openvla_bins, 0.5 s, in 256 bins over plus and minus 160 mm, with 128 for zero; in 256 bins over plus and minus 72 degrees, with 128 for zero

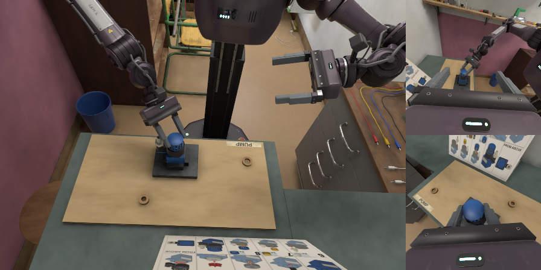R -85 12 766, 42 87 26, -77 49 -41, 48. L 178 -131 587, -97 5 25, 8 -86 50, 110. Base. Camera 783, 6 -58 -81

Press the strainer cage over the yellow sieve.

128 124 121 128 128 128 90 128 130 128 128 128 128 255 128 128 128
